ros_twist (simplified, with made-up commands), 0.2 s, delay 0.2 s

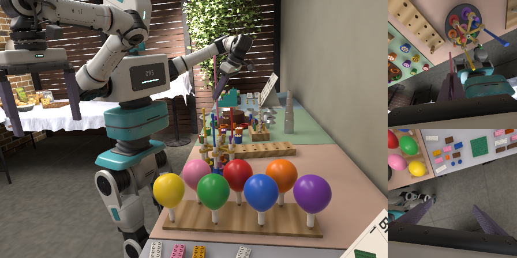R 310 -520 410, 0 0 -100, 0 -100 0, 128. L 330 220 335, -53 -3 -85, 7 -100 0, 7. Base. Camera 946 -825 550, -56 78 -29, 82 56 -8

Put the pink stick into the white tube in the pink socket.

right_twist: {linear: {x: 0.000, y: 0.000, z: 0.000}, angular: {x: 0.00, y: 0.00, z: 0.00}}
right_gripper: {position: 0.128}
left_twist: {linear: {x: 0.077, y: -0.172, z: -0.065}, angular: {x: -0.01, y: -0.03, z: 0.06}}
left_gripper: {position: 0.000}
cmd_vel: {linear: {x: 0.000, y: 0.000}, angular: {z: 0.00}}
